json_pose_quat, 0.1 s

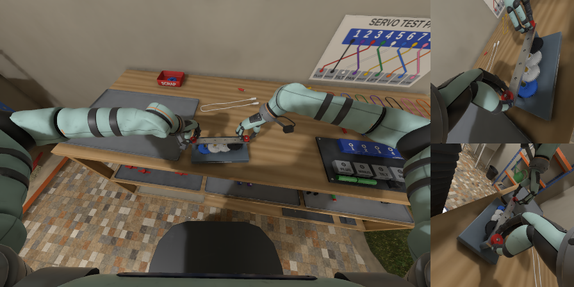R 478 -116 99, 0 -2 -100, 1 100 -2, 19, tips 12 23 104, 20 54 106, 5 55 105. L 468 92 99, -1 2 -100, -84 53 2, 19, tips 14 -23 104, 20 -55 105, 5 -55 105. Base. Head 1 48. Camera 141 1 548, 56 1 -83, 1 -100 0
{"right": {"position": [0.478, -0.116, 0.099], "rotation": [0.002, -0.007, -1.000, 0.009], "gripper": 0.019, "thumb": [0.012, 0.023, 0.104], "index": [0.020, 0.054, 0.106], "middle": [0.005, 0.055, 0.105]}, "left": {"position": [0.468, 0.092, 0.099], "rotation": [0.000, -0.482, 0.876, 0.009], "gripper": 0.019, "thumb": [0.014, -0.023, 0.104], "index": [0.020, -0.055, 0.105], "middle": [0.005, -0.055, 0.105]}, "base": [0.000, 0.000, 0.000], "head": [0.013, 0.837]}

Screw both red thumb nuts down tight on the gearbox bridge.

{"right": {"position": [0.477, -0.116, 0.098], "rotation": [0.003, -0.223, -0.975, 0.005], "gripper": 0.004, "thumb": [0.014, 0.033, 0.102], "index": [0.019, 0.049, 0.104], "middle": [0.005, 0.051, 0.104]}, "left": {"position": [0.467, 0.092, 0.099], "rotation": [-0.001, -0.277, 0.961, 0.003], "gripper": 0.004, "thumb": [0.013, -0.032, 0.101], "index": [0.019, -0.049, 0.104], "middle": [0.005, -0.048, 0.103]}}
